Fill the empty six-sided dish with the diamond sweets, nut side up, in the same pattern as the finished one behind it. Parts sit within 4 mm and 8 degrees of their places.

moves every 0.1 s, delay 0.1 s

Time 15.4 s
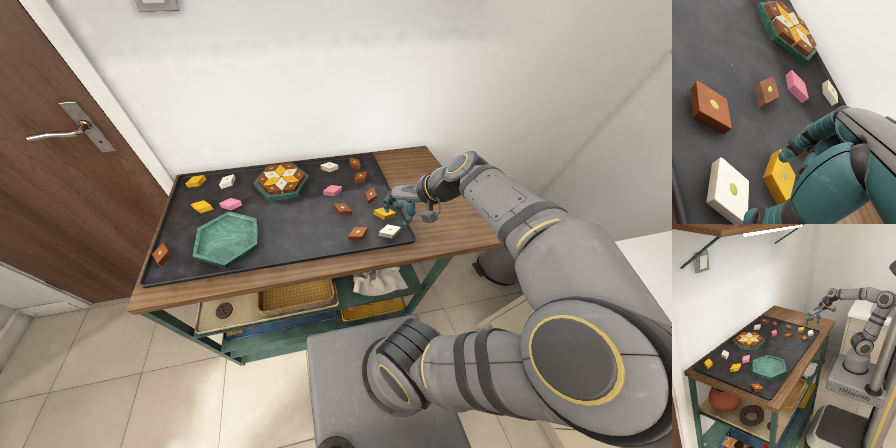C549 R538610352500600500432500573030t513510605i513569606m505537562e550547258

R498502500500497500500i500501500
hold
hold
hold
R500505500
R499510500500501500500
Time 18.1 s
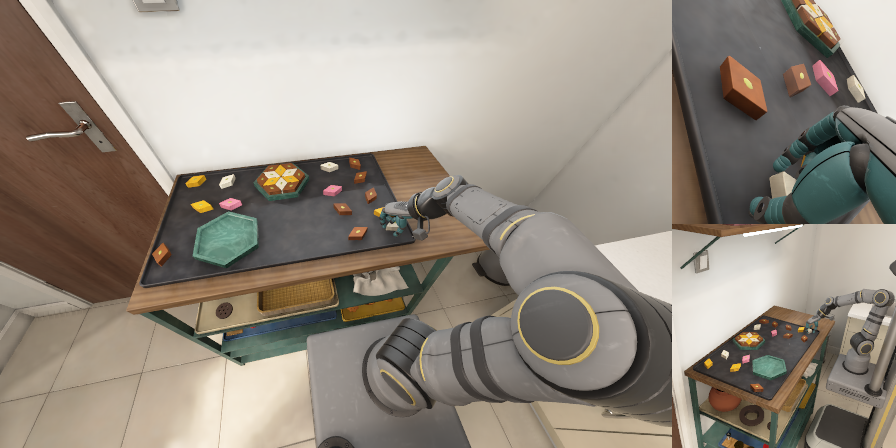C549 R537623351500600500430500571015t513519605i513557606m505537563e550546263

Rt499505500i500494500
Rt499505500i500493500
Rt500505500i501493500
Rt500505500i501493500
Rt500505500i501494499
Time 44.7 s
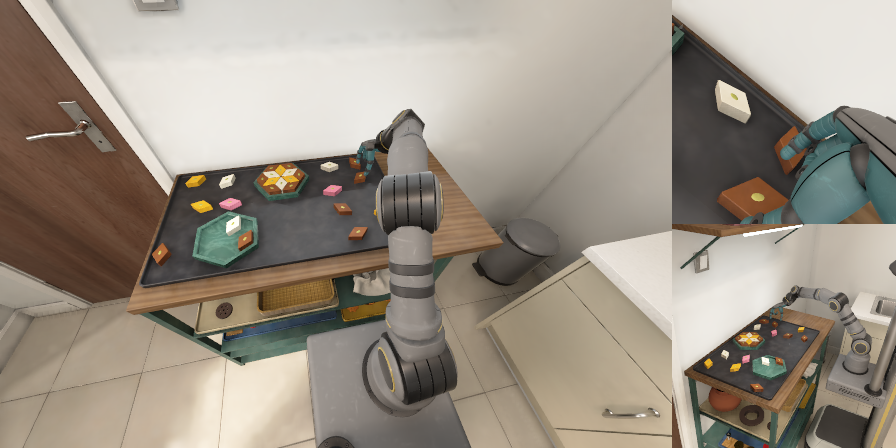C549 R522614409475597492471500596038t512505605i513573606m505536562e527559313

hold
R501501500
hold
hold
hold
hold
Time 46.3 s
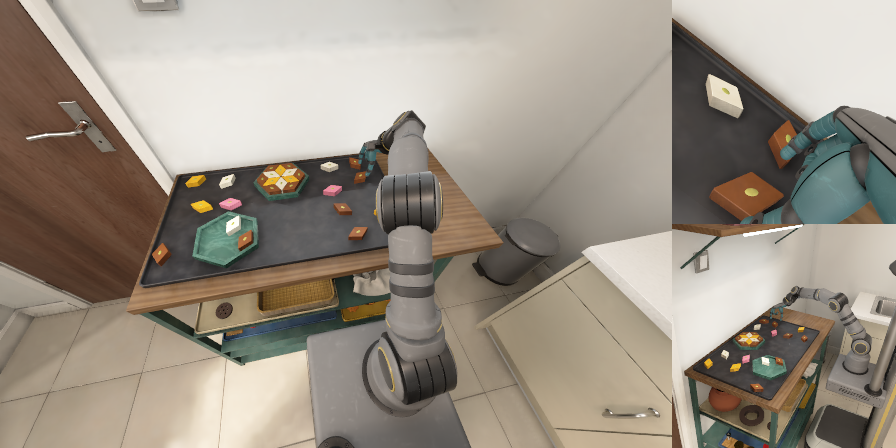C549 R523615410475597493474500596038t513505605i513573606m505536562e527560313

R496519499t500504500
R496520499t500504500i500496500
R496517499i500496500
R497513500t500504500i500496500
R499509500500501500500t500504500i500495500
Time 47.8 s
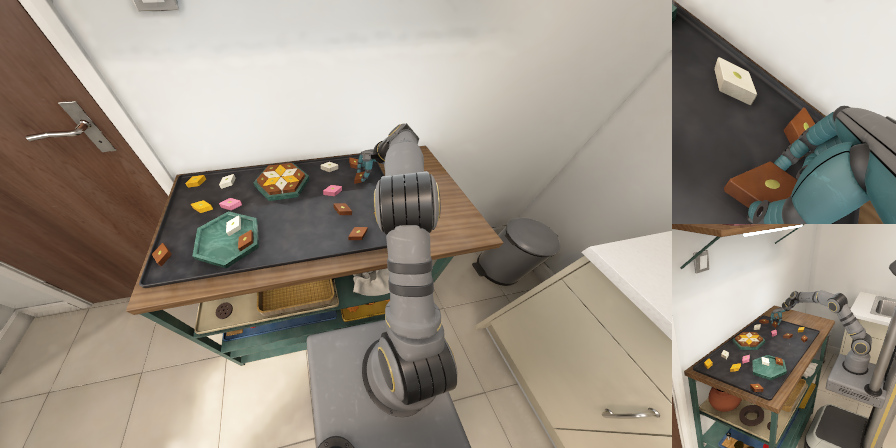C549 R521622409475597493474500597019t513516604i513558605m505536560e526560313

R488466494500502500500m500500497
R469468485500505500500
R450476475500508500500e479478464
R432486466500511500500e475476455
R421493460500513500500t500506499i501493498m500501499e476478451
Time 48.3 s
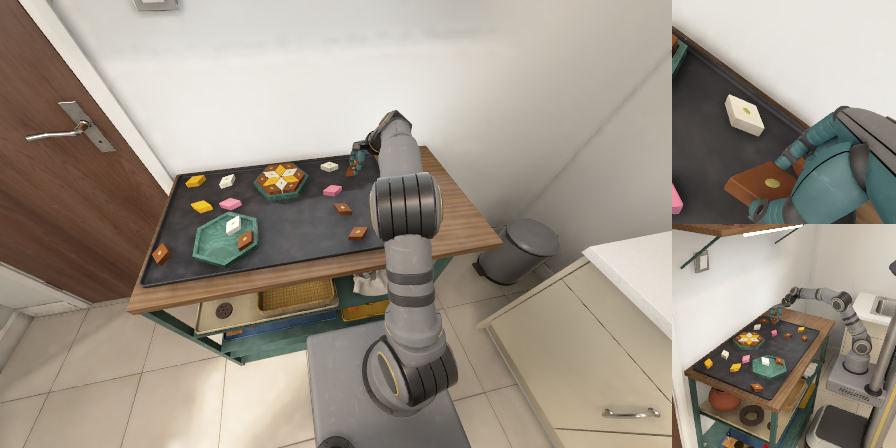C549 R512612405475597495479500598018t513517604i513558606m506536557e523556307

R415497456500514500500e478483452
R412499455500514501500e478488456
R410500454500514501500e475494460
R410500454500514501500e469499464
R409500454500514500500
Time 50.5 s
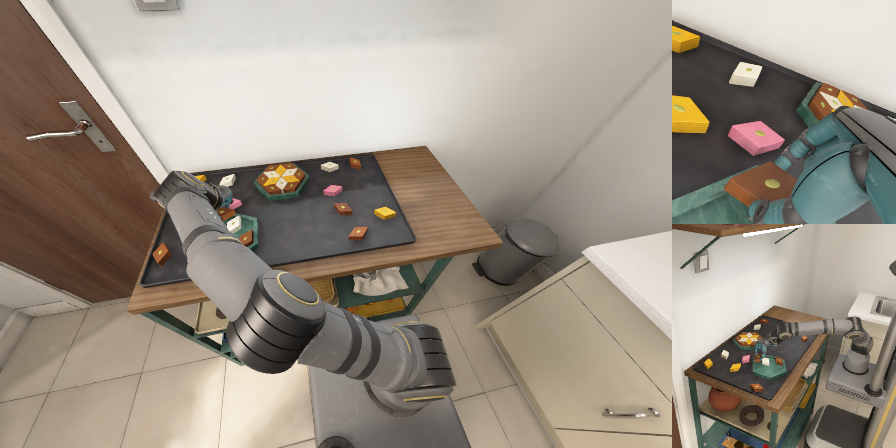C549 R422614360475597508528500596018t513516604i513557605m506537556e483566274

R501505502
R501507501
R502508500
R502508499
R502508499
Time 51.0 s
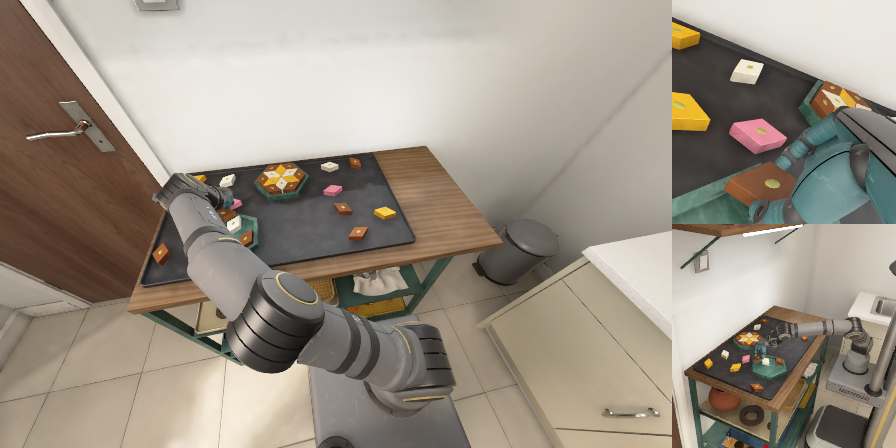C549 R422616360475597508528500596018t513516604i513557605m506537556e483567274

R502509500
R501508500
R501507500
R501504501
R501502502t501506499i500495499
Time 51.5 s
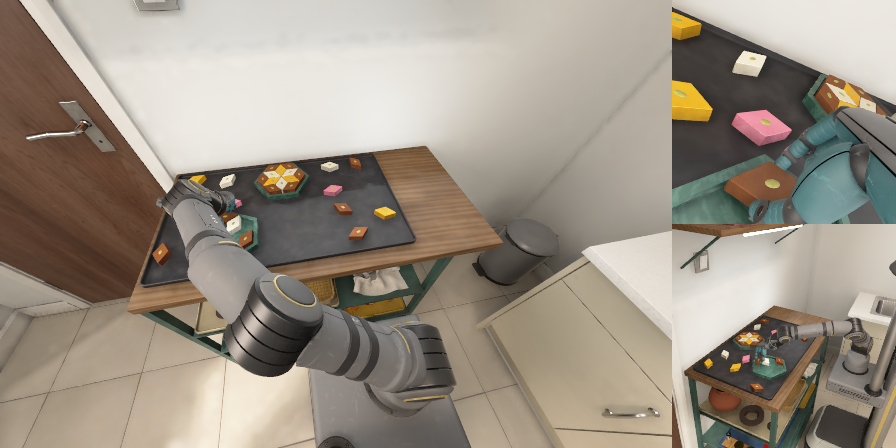C549 R423620360475597508528500596018t513516604i513557605m506537556e482567273

hold
hold
hold
hold
hold
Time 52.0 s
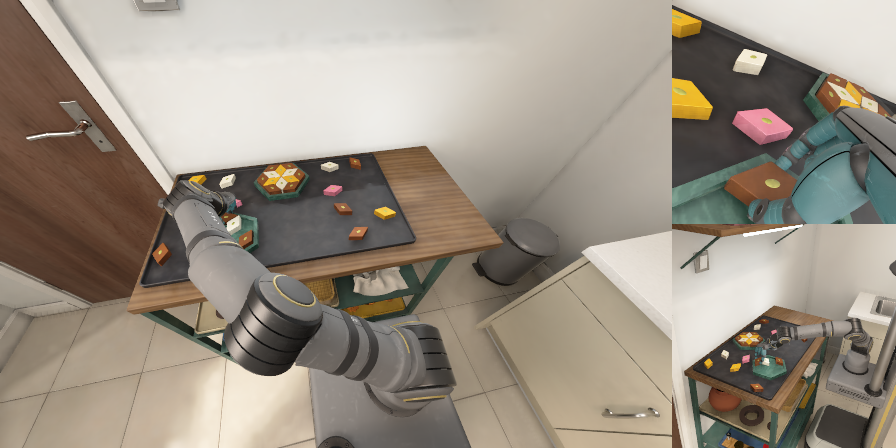C549 R423620361475597508528500596018t513517604i512558605m506537556e482567273

hold
hold
R502499501
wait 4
Rt500503500i500497500
Rt499500500i500499500
Rt500499500i500501500
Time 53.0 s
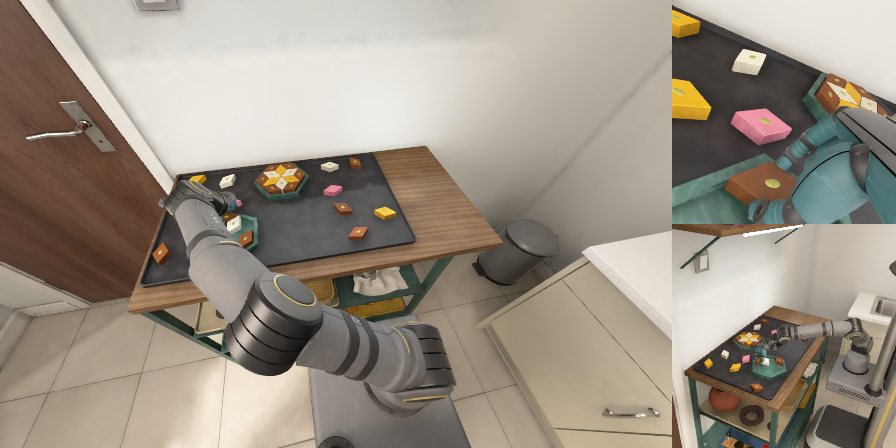C549 R423620361475597508528500596019t513516604i512558605m506537556e482567273

Rt500498500i500502500
Rt500498500i500502500
R501499500t500497500i500503500
R501494500t500492500i500510500m500500502
R502487501t500490500i500513500m500499504
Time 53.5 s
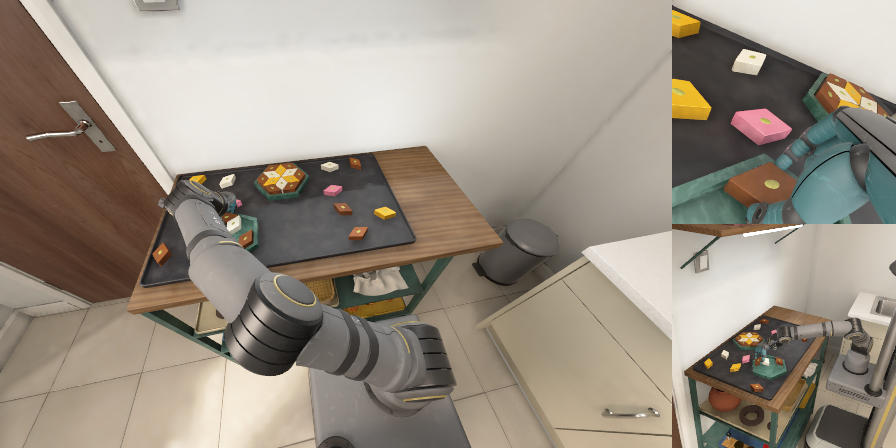C549 R423620361475597508528500596023t513513605i512561605m506537556e482567273

R507479505t500493500m500500504
R516474511m500499504
R531478522500501500500m500500503e511489506
R546486533500502500500
R560494542500503500500
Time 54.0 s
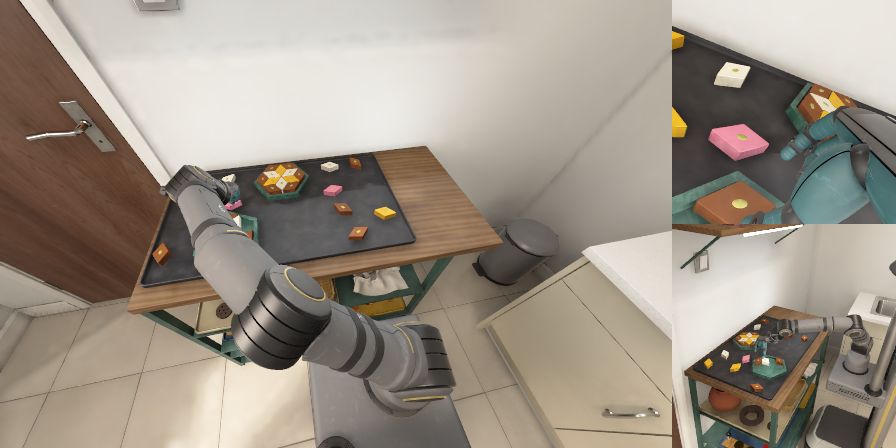C549 R428613364475597508529500596037t513505605i512573605m506536562e485564275

R569498548500503500500
R574499551500503500500
R576499553500503500500
R577499553500503500500
R577499553500503500500
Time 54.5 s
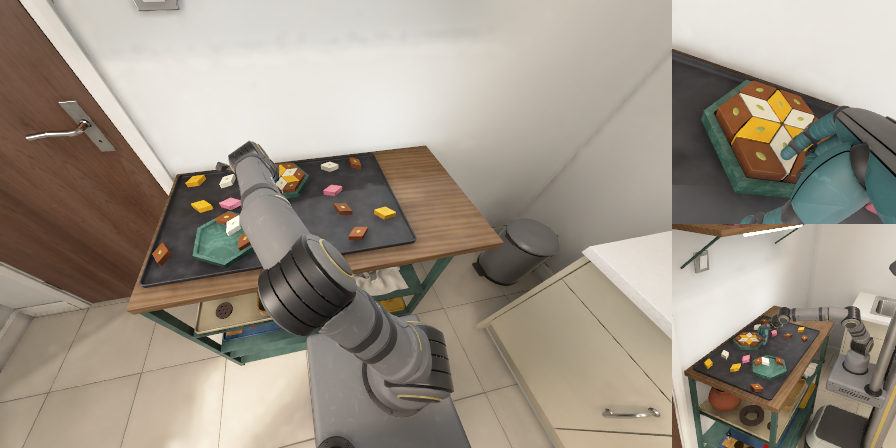C549 R453612382476597509532500595037t513505605i512573605m506537562e492559281

R577499553500503500500
R577499553500503500500
R577500554500503500500
R577500553500503500500
R577500553500503500500
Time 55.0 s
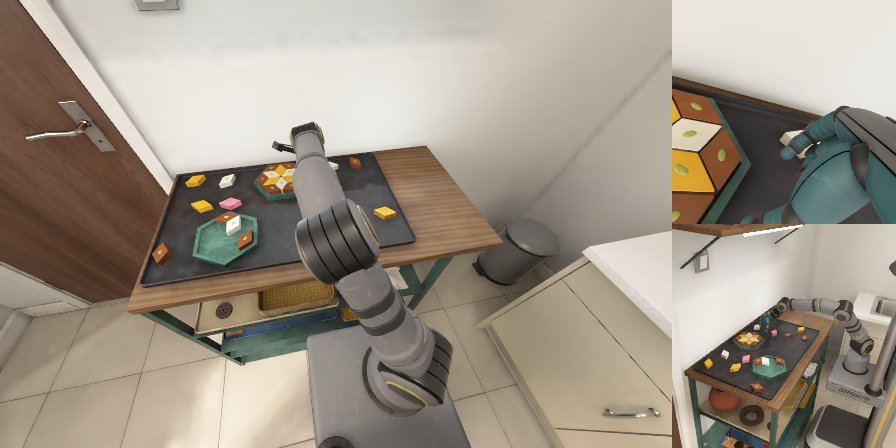C549 R482612402476597509536500593037t513505605i512573605m506537562e500557294

R576499552501503500500
R573499550501503500500
R567499546501503501500
R557501539
R546503532500502501500
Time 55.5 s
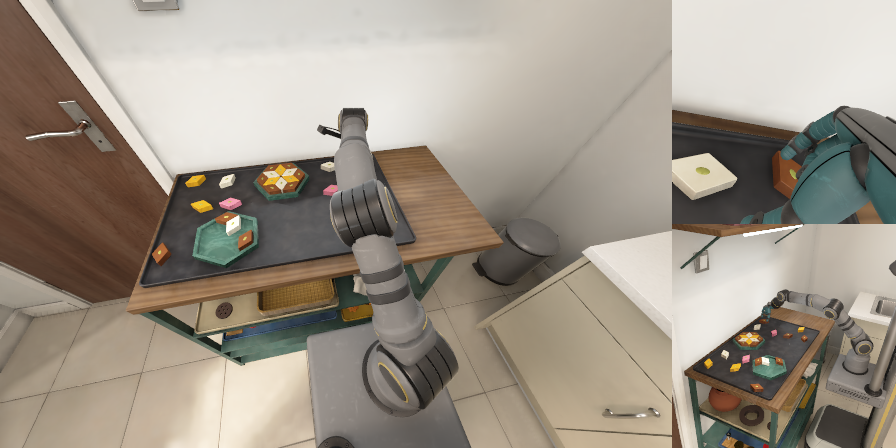C549 R509612421476597510539500592037t513505605i512573605m506537562e510563311

R532506521
R519509512500501500500
hold
R504505502
hold
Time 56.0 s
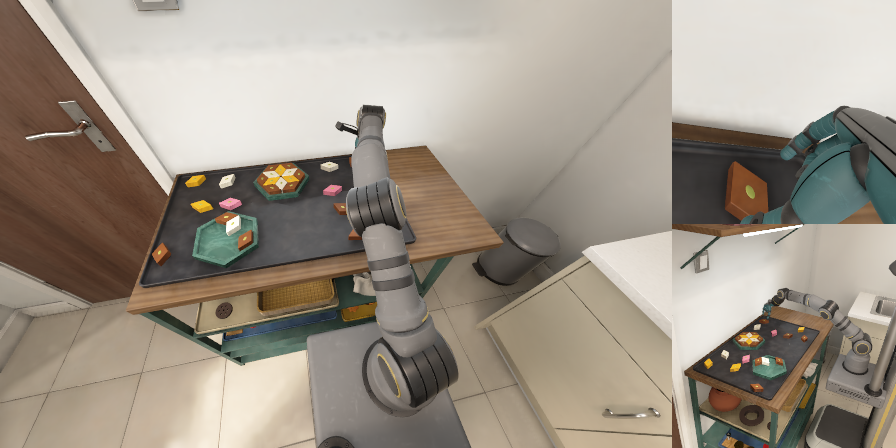C549 R519614428476597510541500591037t513505605i512573605m506537562e517569320

hold
hold
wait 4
R499500500
hold
hold
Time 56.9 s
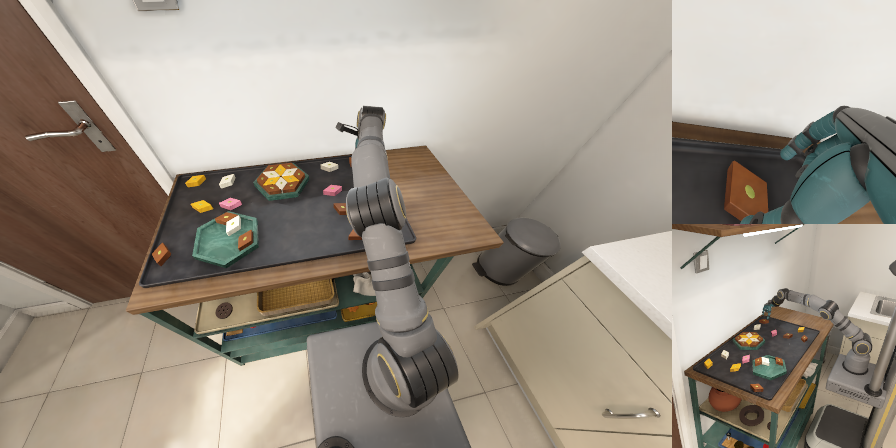C549 R519615428476597510541500591037t513505605i512573605m506537562e517569320

hold
R501499500
hold
R501500500t500503500i500498500
R500506501t500505500i500496500
R498513501
R497518502t500504500i500496500
R496520502t500504500i500496500
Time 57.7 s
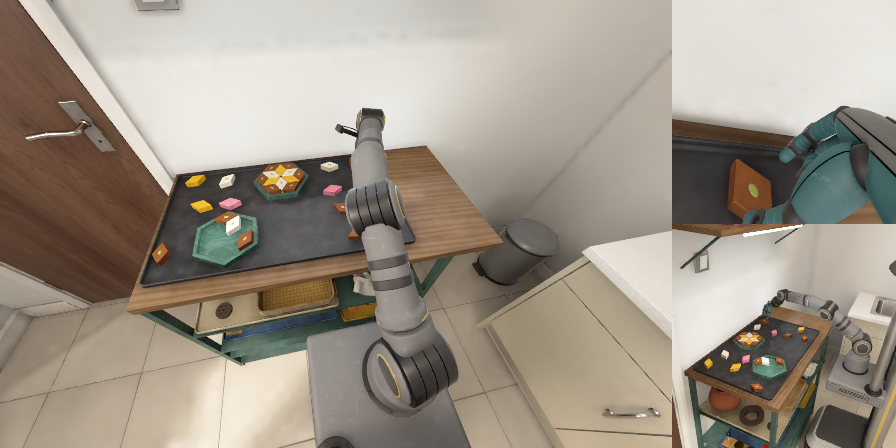C549 R519617428476597510541500591032t513509605i512570605m506537562e516570320

R497517502501499500500t500504500i500496500
R498513501i501495500
R499508500t500504500i501495500
R500504500500500500500t500504500i500494500
Rt500504500i500495500
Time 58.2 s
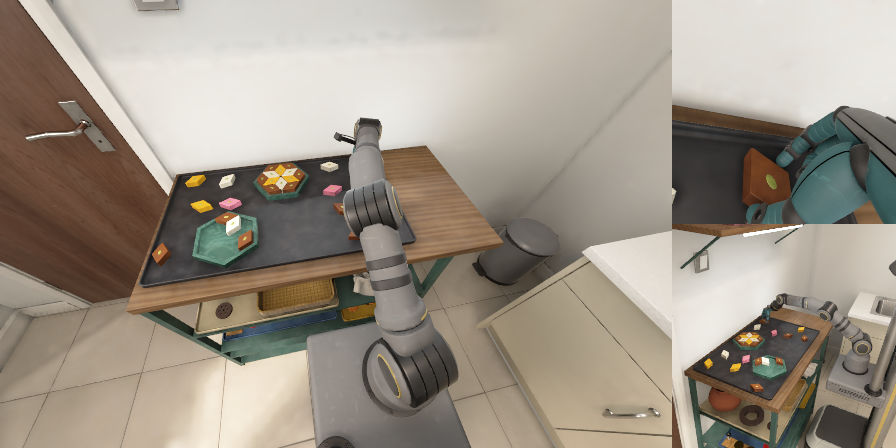C549 R518622429476597511540500592023t513514605i513563606m506537562e516571320

Rt500504500i500495500
Rt500504500i500494500
R500498500t500502499i500497499
R500493500t500505499i501494499m500500498
R499486500m500500497
R497474497t500507499i500494499
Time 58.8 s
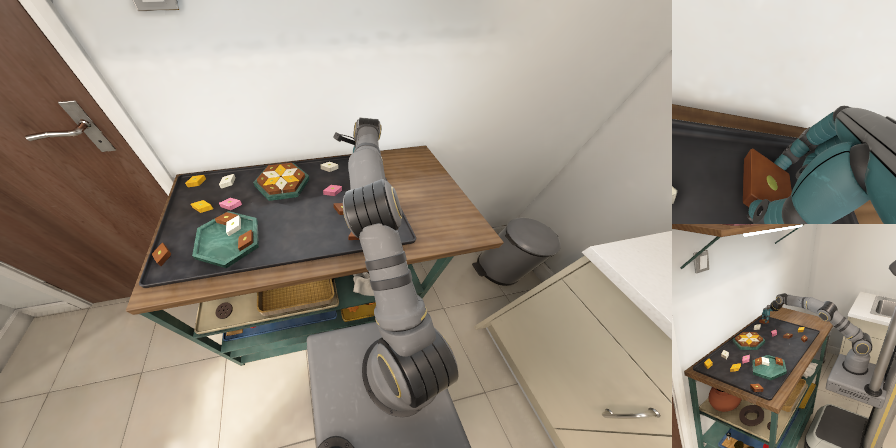C549 R517622429476597510540500592019t513517604i513559605m506537561e515571321

R491466491i500494499m500500497e494489490
R476468477500499500500m500500497e485479477
R460476463500498500500e477471463
R445486449500497500500e473467451
R437493441500497500500
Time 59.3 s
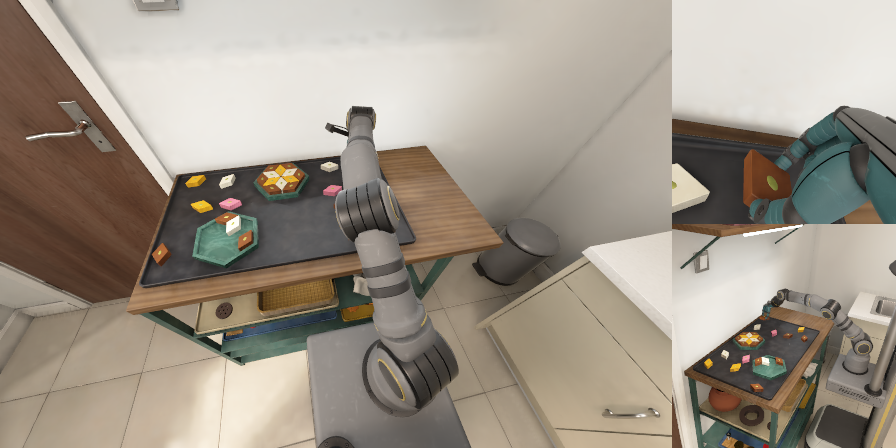C549 R510612422476597511539500592018t513517604i512558605m506537557e512566315

R431497436499497500500
R429499434499497500500
R429500433499497500500
R429500432499497500500
R429501432499497500500
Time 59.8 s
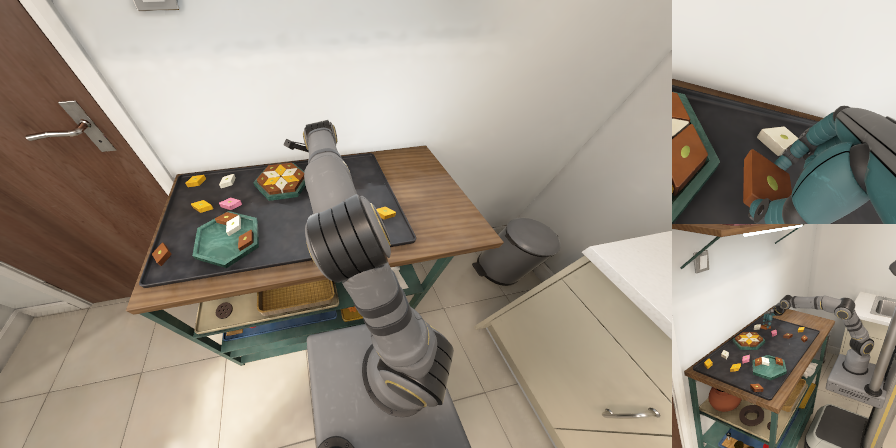C549 R484610398476597510536500593018t513517604i512558605m506537557e503555294

R428500433500496500500
R428500433500496500500e486499455
R429500434
R432500437499497500500
R437500441499497500500
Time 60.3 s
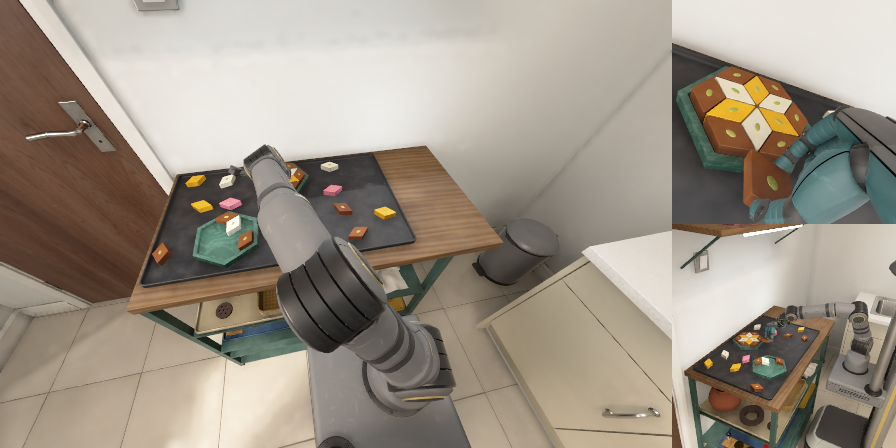C549 R457611373476597509532499595018t513517604i512558605m506537557e499553276

R447501451
R459504461500498500500
R473508474
R485511485
R493509494
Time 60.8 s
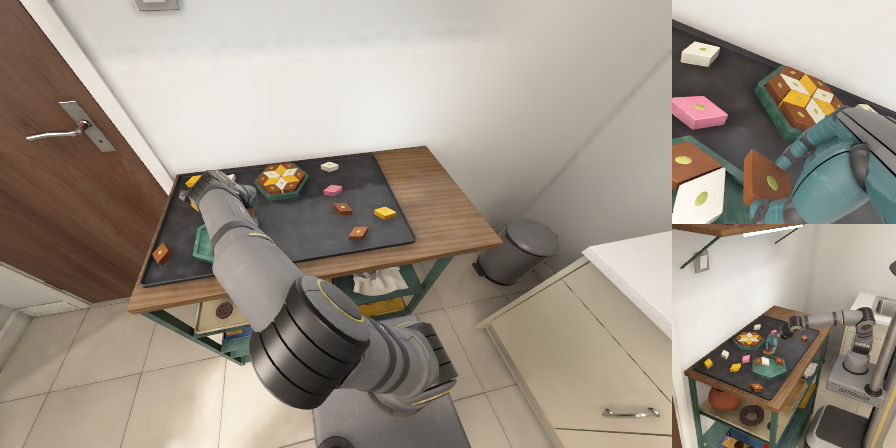C549 R439612357476597508529499596018t513517604i512558605m506537557e494556267

R498506498
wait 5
R501499501
hold
R501499502
hold
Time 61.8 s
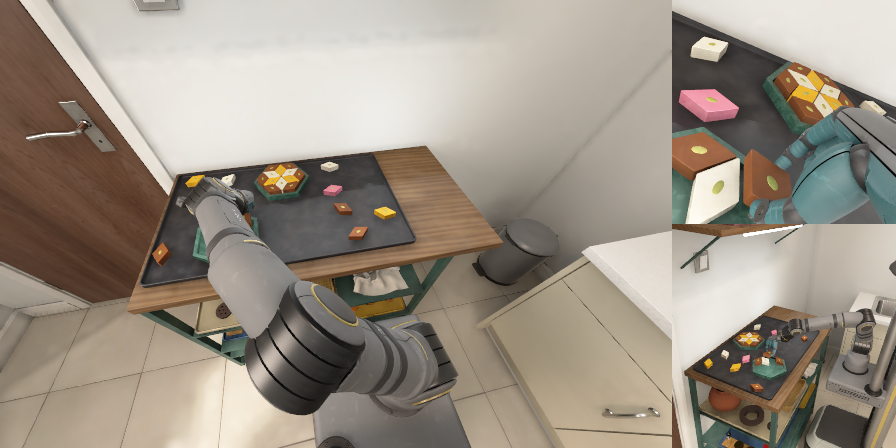C549 R438614356475597508529500596018t513517604i512558605m506537557e493557266

hold
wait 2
R502501501
R502503502500501500500
R502505502
R501507501
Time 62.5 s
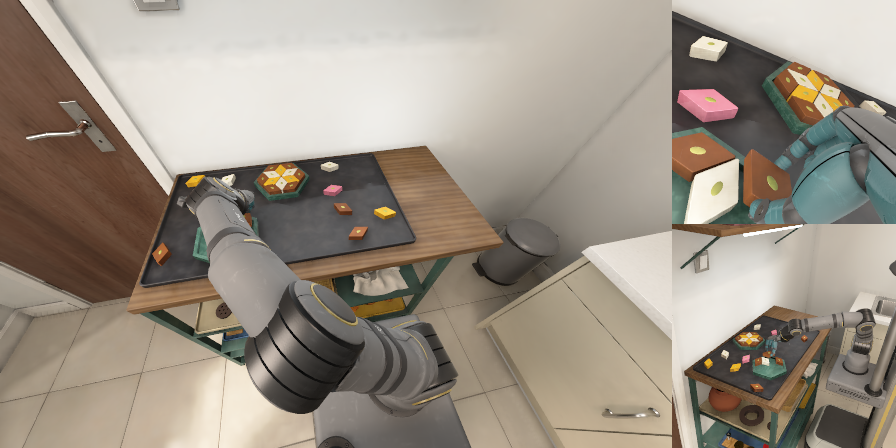C549 R438615356476597508530500596018t513517604i512558605m506537557e493557266

R499508500
R498508500
R498508500
R499509500
R500508500
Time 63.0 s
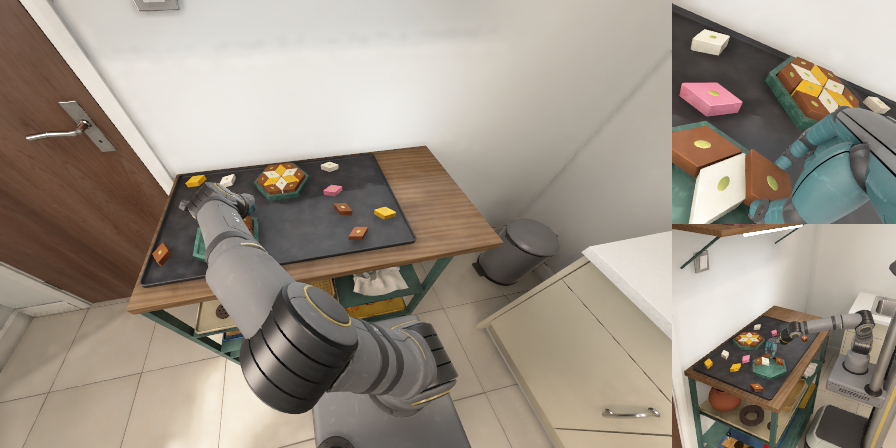C549 R437618356476597508530500595018t513517604i512558605m506537557e491558266

R501507501
hold
hold
hold
hold
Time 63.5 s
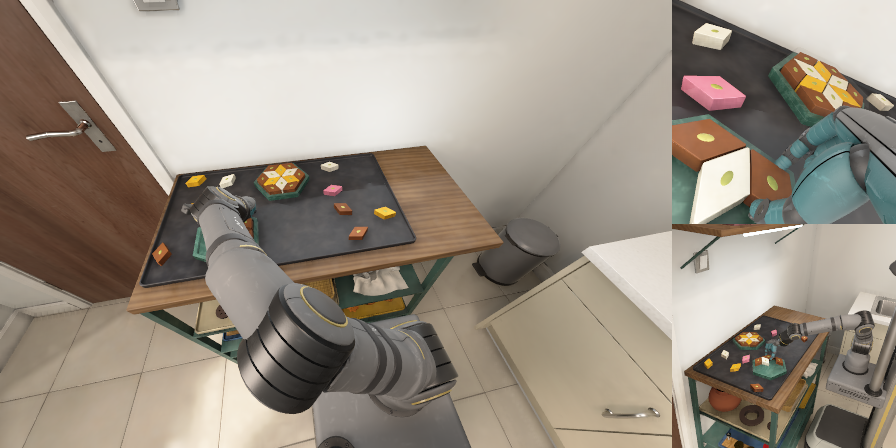C549 R437620356476597508530500595018t513517604i512558606m506537557e491559266

Rt501504499i501496499m500500499
R501499501500500501500t500501500i500499500
Rt500499500i500501500m500500501
Rt500499500i500501500m500500501
Rt500498500i500502500
Rt500497500i500502500
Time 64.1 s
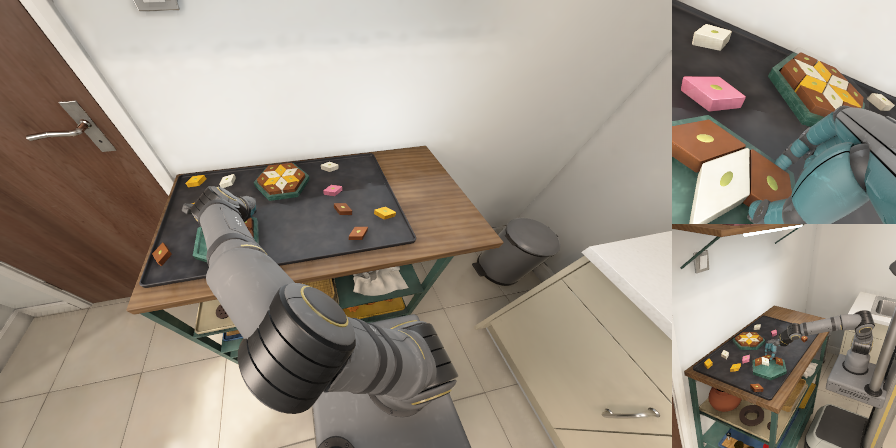C549 R437620356475596508530500595020t513516604i512560606m506537557e491559266

R501494501t500494500i500507500m500500501
R502488502500500499500t500489500i500512500m500500503
R506479507499498498500i500511500m500500504
R511474514499495496500t500494500
R523478528498490494500m500500503
